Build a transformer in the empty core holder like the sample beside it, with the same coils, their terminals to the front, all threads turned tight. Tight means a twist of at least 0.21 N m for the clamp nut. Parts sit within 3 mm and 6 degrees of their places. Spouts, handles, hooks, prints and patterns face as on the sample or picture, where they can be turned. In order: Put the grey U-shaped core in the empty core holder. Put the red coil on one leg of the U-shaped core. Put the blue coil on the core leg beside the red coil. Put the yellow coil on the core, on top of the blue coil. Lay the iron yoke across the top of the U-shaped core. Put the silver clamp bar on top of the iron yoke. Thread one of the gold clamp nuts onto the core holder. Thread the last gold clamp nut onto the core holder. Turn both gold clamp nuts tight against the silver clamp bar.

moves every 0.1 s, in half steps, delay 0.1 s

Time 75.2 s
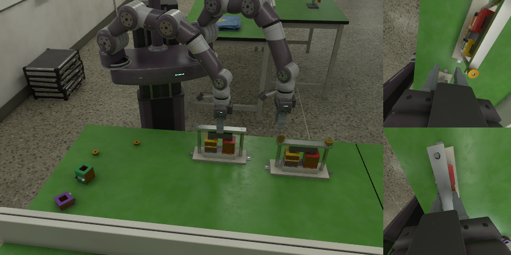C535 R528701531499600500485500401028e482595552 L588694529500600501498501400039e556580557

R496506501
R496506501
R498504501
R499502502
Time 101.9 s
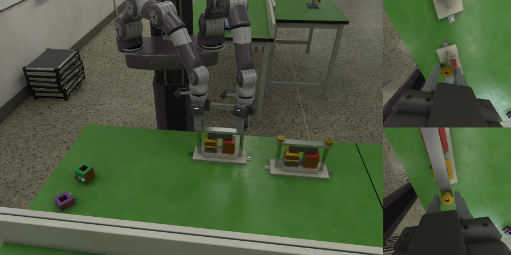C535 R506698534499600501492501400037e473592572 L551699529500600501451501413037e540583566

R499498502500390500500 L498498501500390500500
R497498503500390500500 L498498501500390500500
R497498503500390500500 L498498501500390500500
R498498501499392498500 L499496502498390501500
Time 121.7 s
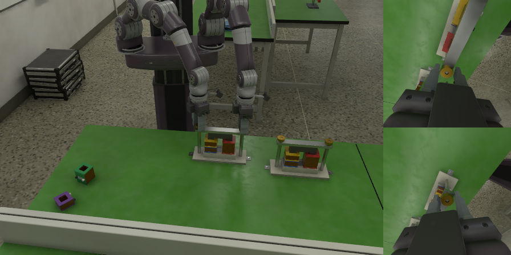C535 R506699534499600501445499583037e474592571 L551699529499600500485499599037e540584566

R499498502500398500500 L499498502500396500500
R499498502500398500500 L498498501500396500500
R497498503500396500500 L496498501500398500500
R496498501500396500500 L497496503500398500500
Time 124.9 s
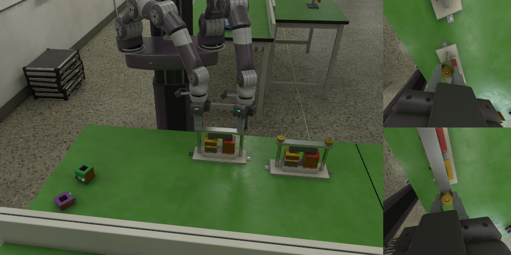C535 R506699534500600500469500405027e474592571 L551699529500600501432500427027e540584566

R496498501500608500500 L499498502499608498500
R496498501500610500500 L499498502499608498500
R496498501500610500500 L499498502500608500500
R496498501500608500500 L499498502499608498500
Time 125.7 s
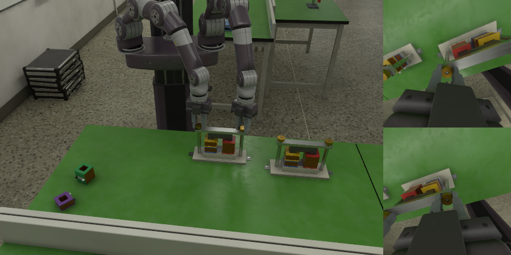C535 R506699534499600501407499538027e474592571 L551699529499600501432499573027e540584566

R496498501500608500500 L499498502499608498500
R496498501500602500500 L499498502499602498500
R496498501500566500490 L496498501500566500500
L496498501500526500490
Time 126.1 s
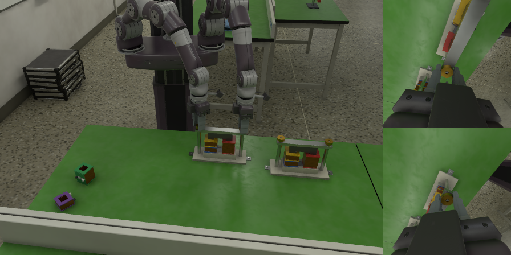C535 R506699534499600501457499590030e474592571 L551699529500600501499499600030e540584566

hold
hold
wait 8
R499498502500502500521 L499498502498500501521
hold
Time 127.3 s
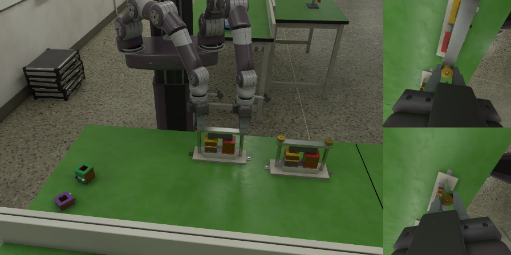C535 R506699534499600501461499592029e474592571 L551699529500600501504499600029e540584566

hold
hold
R498488501 L497486503
R498468501 L497468503
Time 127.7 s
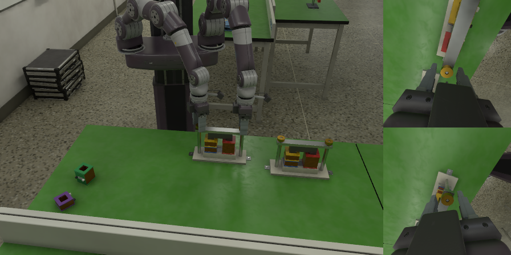C535 R506699534499600501462499592050e474592571 L551700529500600500504500600050e540584566

R491444505 L504444501
R481424506 L516424499
R468420505 L529420498
R457432509 L538432495
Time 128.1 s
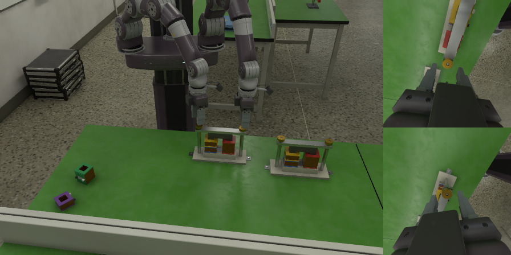C535 R504688534499600501462499593050e471584573 L553689528500600500504500600050e540576570

R456448507 L540448494
R464462505 L532464497
R476476505 L520476498
R489490503
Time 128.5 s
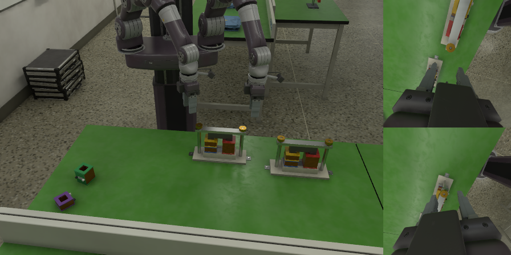C535 R496676535500600501462499593050e464573577 L561677527499600500504500600050e543571574

hold
hold
hold
hold
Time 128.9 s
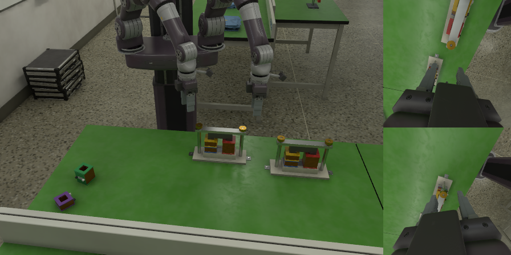C535 R495675535499600501462499593050e463572577 L562676527499600500504500600050e543571574

hold
L496496501
hold
hold
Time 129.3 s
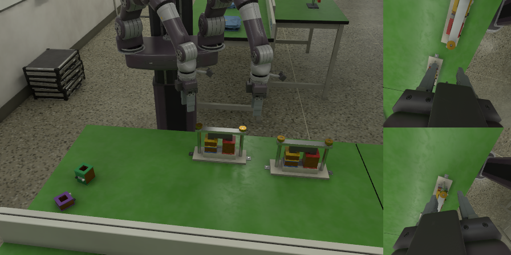C535 R495675535499600501462499593050e463572577 L562676527499600500504500600050e543571574

hold
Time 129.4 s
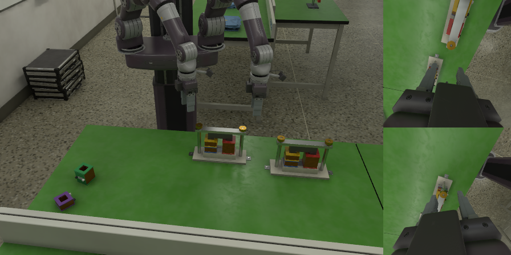C535 R495675535499600501462499593050e463572577 L562676527499600500504500600050e543571574

L497498503
done
